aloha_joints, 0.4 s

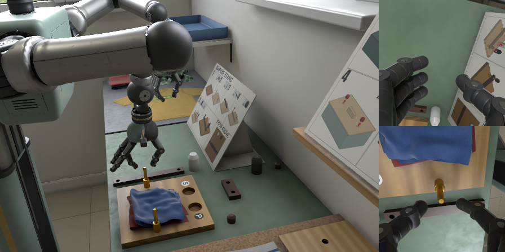R joints 99 20 -112 131 -69 -2 12, 320 -64 109, -7 1 -100, -99 -11 7, 37, tips 0 -28 145, 23 95 136, 0 26 147, -23 92 137. L joints 119 60 -120 126 -77 8 -12, 424 298 192, 0 -1 -100, 97 24 0, 36, tips 0 28 145, 23 -26 147, 0 -26 146, -23 -26 147. Torso joints 741. Base. Camera 377 -990 662, 9 90 -43, 99 -12 -6
[2.069, 1.042, -2.094, 2.203, -1.351, 0.144, -0.214, 0.29, 0.000, 0.028, 0.145, 0.023, -0.026, 0.147, 0.000, -0.026, 0.146, -0.023, -0.026, 0.147, 1.724, 0.341, -1.948, 2.281, -1.199, -0.033, 0.213, 0.29, 0.000, -0.028, 0.145, 0.023, 0.095, 0.136, 0.000, 0.026, 0.147, -0.023, 0.092, 0.137, 0.741, 0.000, 0.000, 0.000]

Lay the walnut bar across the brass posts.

[2.069, 1.042, -2.094, 2.203, -1.351, 0.144, -0.214, 0.29, 0.000, 0.029, 0.145, 0.023, -0.026, 0.147, 0.000, -0.026, 0.146, -0.023, -0.026, 0.147, 1.735, 0.342, -1.937, 2.286, -1.205, -0.016, 0.220, 0.33, 0.000, -0.031, 0.145, 0.023, 0.102, 0.129, 0.000, 0.029, 0.147, -0.023, 0.102, 0.129, 0.741, 0.000, 0.000, 0.000]
